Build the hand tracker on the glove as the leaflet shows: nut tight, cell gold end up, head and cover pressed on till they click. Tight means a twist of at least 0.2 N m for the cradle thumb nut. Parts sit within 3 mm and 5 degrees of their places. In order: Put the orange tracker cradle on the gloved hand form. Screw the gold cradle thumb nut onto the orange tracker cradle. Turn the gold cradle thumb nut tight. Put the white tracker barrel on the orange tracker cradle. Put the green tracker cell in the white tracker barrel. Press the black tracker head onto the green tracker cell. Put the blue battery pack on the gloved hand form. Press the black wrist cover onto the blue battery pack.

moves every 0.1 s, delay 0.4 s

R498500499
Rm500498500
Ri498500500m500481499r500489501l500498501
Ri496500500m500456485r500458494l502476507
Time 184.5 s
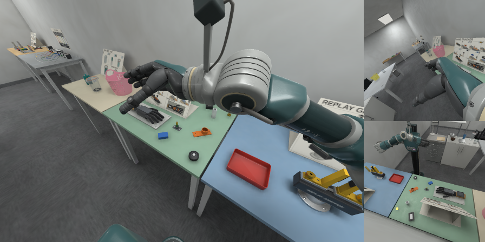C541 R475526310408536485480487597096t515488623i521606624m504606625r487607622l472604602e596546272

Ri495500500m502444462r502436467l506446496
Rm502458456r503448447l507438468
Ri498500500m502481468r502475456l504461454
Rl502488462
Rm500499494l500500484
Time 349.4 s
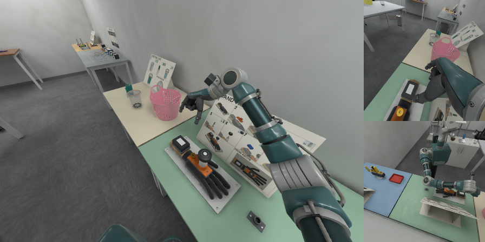C541 R511578353465590473437499578060t515496624i515597626m506544574r490540566l478539559e576573283

hold
hold
hold
hold
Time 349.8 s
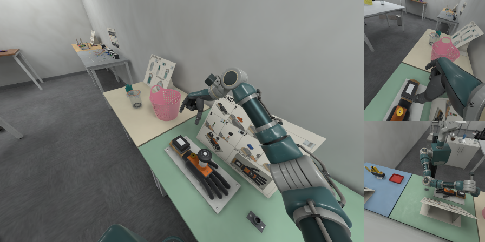C541 R511578353465590473437499578060t515496624i515597626m506544574r490540566l478539559e577573283

hold
hold
hold
hold
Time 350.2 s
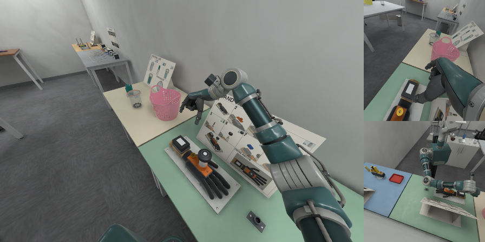C541 R512578353465590473437499578060t515496624i515597626m506544574r490540566l478539559e577573283

done
